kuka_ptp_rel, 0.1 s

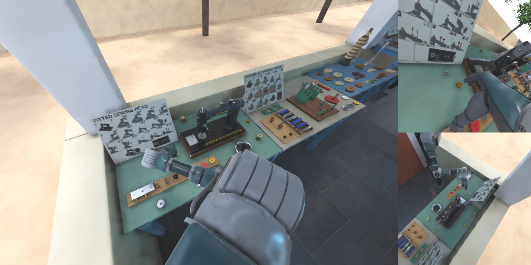R joints 4 20 -13 98 -17 -96 85, 456 -301 89, -1 0 -100, 26 -96 0, 96, tips 15 -11 123, 24 101 125, 6 102 125, -10 40 66, -21 39 60. Torso joints 840. Base. Head -57 50. Camera 94 -68 797, 35 -53 -77, -84 -55 0

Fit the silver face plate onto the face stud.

PTP_REL {A1 0.29, A2 -0.84, A3 -1.41, A4 0.30, A5 -0.70, A6 -0.08, A7 -0.51}
GRIP(74.4)
SET_thumb({thumb_x -0.1, thumb_y 3.5, thumb_z 0.3})
SET_index({index_x -0.2, index_y -3.4, index_z 0.1})
SET_middle({middle_x 0.0, middle_y -3.0, middle_z 0.2})
